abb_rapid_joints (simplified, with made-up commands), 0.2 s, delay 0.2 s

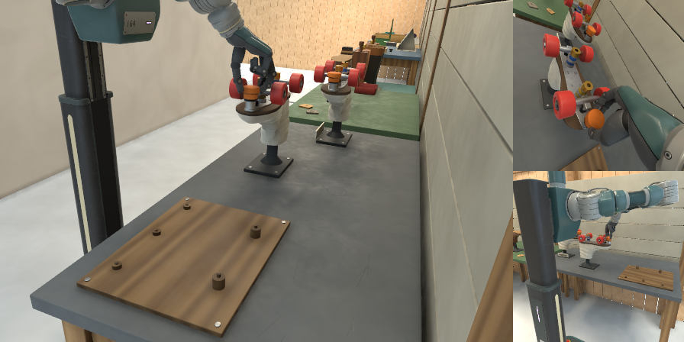R joints 106 55 -112 122 75 -44 29, 480 -76 1021, 0 0 -100, 71 71 0, 34, tips 14 22 124, 24 71 125, 6 71 125, -10 40 58, -21 40 53. Torso joints 733. Base. Camera 815 -921 1199, -32 86 -40, 93 36 5
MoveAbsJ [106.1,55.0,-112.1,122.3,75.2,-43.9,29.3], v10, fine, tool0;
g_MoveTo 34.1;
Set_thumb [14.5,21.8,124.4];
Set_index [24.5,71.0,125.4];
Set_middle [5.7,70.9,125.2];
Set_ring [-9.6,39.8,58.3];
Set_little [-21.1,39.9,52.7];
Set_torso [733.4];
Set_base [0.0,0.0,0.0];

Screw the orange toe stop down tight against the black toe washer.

MoveAbsJ [104.2,47.0,-109.3,128.8,53.5,-70.9,86.5], v200, fine, tool0;
g_MoveTo 19.4;
Set_thumb [17.2,41.0,119.2];
Set_index [22.4,60.3,122.6];
Set_middle [5.7,62.5,122.3];
Set_ring [-10.6,42.6,56.0];
Set_little [-21.1,41.1,51.3];
Set_torso [731.7];
